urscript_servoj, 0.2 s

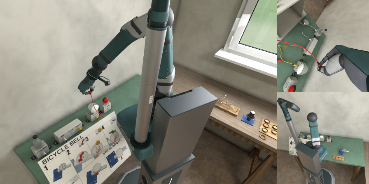R joints -42 4 136 10 -57, 374 257 314, 42 -30 -86, 6 95 -31, 0, tips 14 37 124, 16 58 125, 6 45 63. Torso joints 743. Camera -432 452 953, 66 -43 -61, -49 -87 9
servoj([-0.7360, 0.0702, 2.3775, 0.1752, -0.9888])
rq_move(255)
set_thumb([0.014, 0.037, 0.124])
set_index([0.016, 0.058, 0.125])
set_middle([0.006, 0.045, 0.063])
set_torso([0.743])

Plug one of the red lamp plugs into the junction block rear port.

servoj([-0.8206, 0.2227, 2.3624, 0.0283, -0.9861])
set_thumb([0.016, 0.059, 0.115])
set_index([0.020, 0.036, 0.115])
